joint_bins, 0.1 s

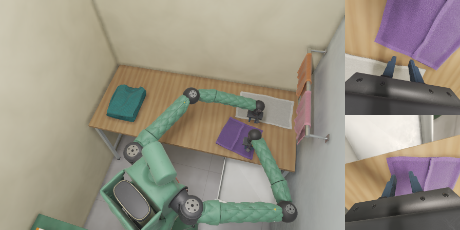R joints 77 47 -83 108 -97 89 -149, 742 -193 917, -2 4 -100, -50 87 5, 34. L joints 98 6 -117 62 110 -74 80, 949 -72 917, -3 4 -100, -50 87 4, 34. Torso joints 669. Base. Camera -104 -501 2698, 31 44 -84, 72 -69 -10

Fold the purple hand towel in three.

128 129 128 127 128 128 126 78 127 126 129 125 128 127 127 78 128 128 128 128
